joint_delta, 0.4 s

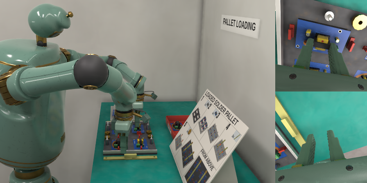R joints 122 31 -125 118 -104 72 -114, 425 -137 83, 0 0 -100, -10 -100 0, 24. L joints 85 49 -89 111 108 -102 100, 461 218 42, 0 0 -100, 10 -100 0, 29. Torso joints 266. Base. Camera 505 -1187 611, -3 96 -28, 100 3 1

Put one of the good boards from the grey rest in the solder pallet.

L492499499496489507496493 B500500500
